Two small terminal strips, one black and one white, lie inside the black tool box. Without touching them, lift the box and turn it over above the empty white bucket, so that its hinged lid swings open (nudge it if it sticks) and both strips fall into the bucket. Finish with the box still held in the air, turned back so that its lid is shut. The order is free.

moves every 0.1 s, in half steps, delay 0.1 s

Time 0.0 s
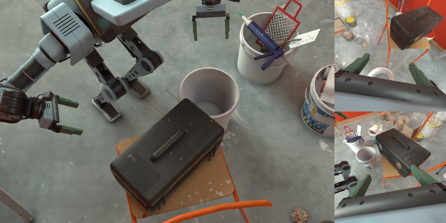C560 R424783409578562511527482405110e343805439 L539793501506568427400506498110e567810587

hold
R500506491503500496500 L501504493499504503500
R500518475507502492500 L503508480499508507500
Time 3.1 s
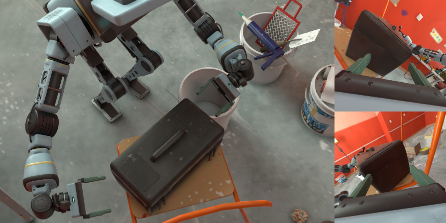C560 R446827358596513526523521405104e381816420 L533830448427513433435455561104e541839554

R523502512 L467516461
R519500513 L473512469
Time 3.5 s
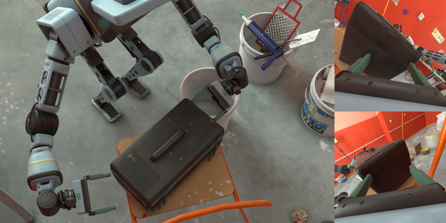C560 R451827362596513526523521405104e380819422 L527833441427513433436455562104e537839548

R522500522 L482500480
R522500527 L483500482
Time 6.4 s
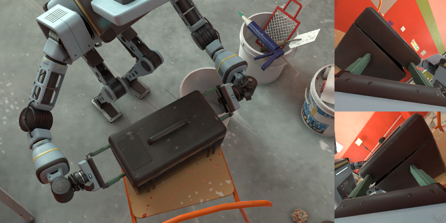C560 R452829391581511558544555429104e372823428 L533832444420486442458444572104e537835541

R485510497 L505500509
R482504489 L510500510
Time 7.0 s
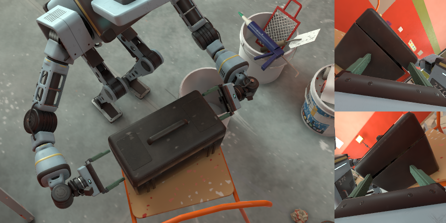C560 R451833387580511560548549427105e376823426 L535833446419482444462444574104e537834541

R516530475476498486500 L501500502493500504500
R518530479479498487500 L497500499493502504500
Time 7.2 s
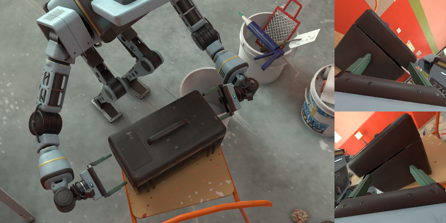C560 R453837384580512559552537423105e384824424 L535832446419478445463446576104e537834540

R521518493486498492500 L490500494
R523506508 L480500488
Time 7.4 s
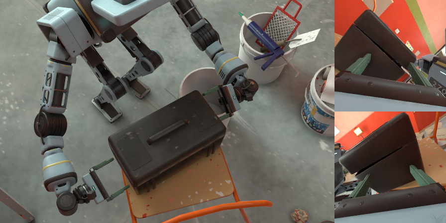C560 R455840382580512559553532422105e386823423 L534832446419476446464447577104e536833539

R526498518 L472502483
R531498522 L465500478
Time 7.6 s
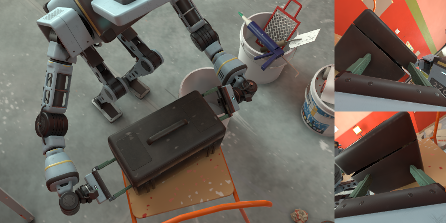C560 R456840383580513558553530421105e387824423 L534832445420476445463447576103e536833539

R533498523 L461500480499506503503
hold
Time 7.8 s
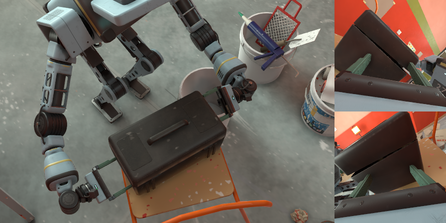C560 R456840383581514557552530420105e386824424 L534832444421478442460447575103e536834540

hold
hold
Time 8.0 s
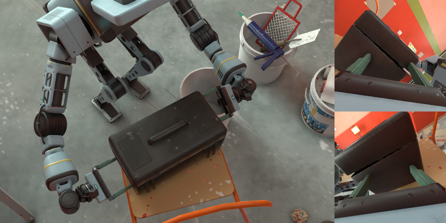C560 R456840383581514557552530420105e386825424 L534832444422478441459447574104e535835541

hold
hold
R538486527 L465490495499514503500
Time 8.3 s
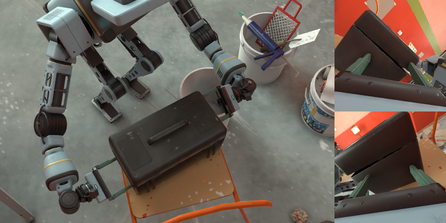C560 R456840383581514557552530420105e386825424 L534832444422478441459447574104e535835541

R545474532 L470476503
R555458540 L476456514499516503500e496498493
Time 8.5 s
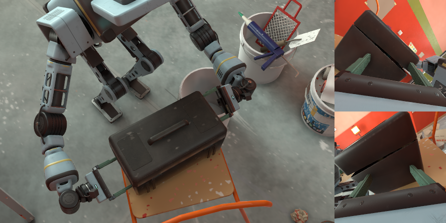C560 R458839384581514557552531420105e385825424 L535832445422480441458447573106e536836543

R560442546501494497500 L481436520498516501500
R572430554497490495500 L487428537498516497500
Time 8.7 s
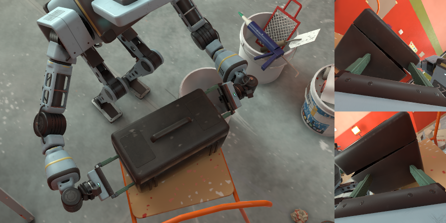C560 R460834386580514558552531421105e384825424 L537829448421482441458446573106e538837546

R584426563494488494500e519502496 L488436553493516492500
R584426572489488488500e520504498 L481466568484516488500
